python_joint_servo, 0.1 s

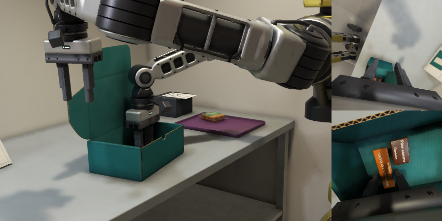R joints 90 3 -111 59 102 -72 49, 524 -7 18, -1 0 -100, -7 100 0, 42. L joints 116 52 -106 86 108 -93 -47, 486 290 231, 2 -7 -100, 99 17 1, 44. Torso joints 347. Base. Camera -148 971 406, 51 -83 -23, -86 -52 -3
right.servo_j([1.570, 0.050, -1.945, 1.023, 1.781, -1.254, 0.863])
right.gripper.move(0.042)
left.servo_j([2.023, 0.900, -1.845, 1.503, 1.886, -1.625, -0.817])
left.gripper.move(0.044)
torso.move(0.347)
base.move(0.000, 0.000, 0.000)

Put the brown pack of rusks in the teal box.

right.servo_j([1.579, 0.054, -1.940, 1.030, 1.783, -1.262, 0.866])
